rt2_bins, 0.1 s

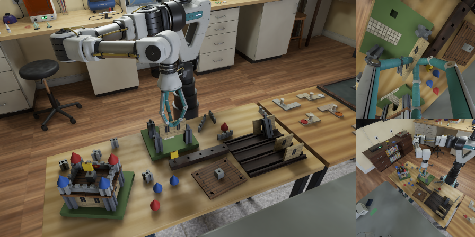R 441 -334 139, 13 -5 -99, 98 -16 14, 3, tips 0 -13 199, 4 4 199, -4 4 199. Base. Camera 1082 -665 720, -69 38 -61, 51 86 -4

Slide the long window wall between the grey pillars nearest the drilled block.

0 127 128 127 128 128 128 255 128 128 128 128 128 128 128 128 128 128 128 128
